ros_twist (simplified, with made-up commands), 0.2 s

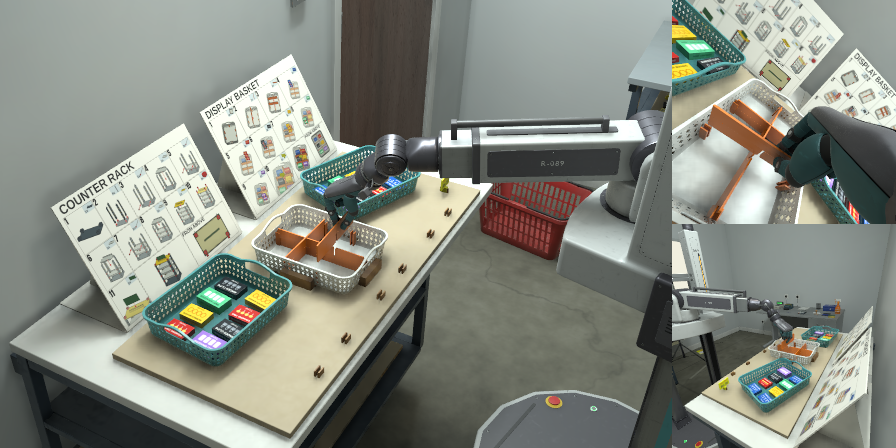R 587 333 113, 0 0 -100, 98 20 0, 0, tips 14 40 121, 23 53 121, 6 53 122, -8 28 65, -17 31 57. Base. Camera -383 1494 1139, 53 -63 -56, -76 -65 1

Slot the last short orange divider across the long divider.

twist: {linear: {x: 0.003, y: -0.001, z: -0.008}, angular: {x: 0.00, y: 0.00, z: 0.00}}
gripper: {position: 0.000}
thumb: {thumb_x: 0.000, thumb_y: 0.000, thumb_z: 0.000}
index: {index_x: 0.000, index_y: 0.000, index_z: 0.000}
middle: {middle_x: 0.000, middle_y: 0.000, middle_z: 0.000}
ring: {ring_x: 0.000, ring_y: 0.000, ring_z: 0.000}
little: {little_x: 0.000, little_y: 0.000, little_z: 0.000}
cmd_vel: {linear: {x: 0.000, y: 0.000}, angular: {z: 0.00}}
